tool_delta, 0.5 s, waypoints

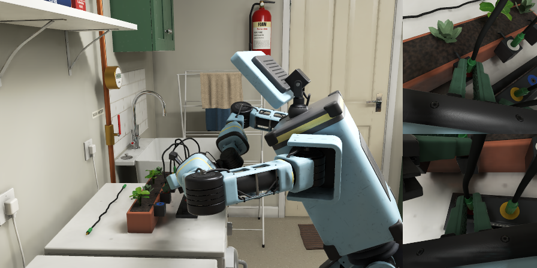R -58 527 1328, -79 59 -17, -21 1 98, 11. L -136 493 1313, -57 55 61, 73 -1 69, 11. Base. Camera 1447, 0 22 98, 100 2 0

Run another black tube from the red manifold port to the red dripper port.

R504500498500500500489 L505499499500499500489 B500500500
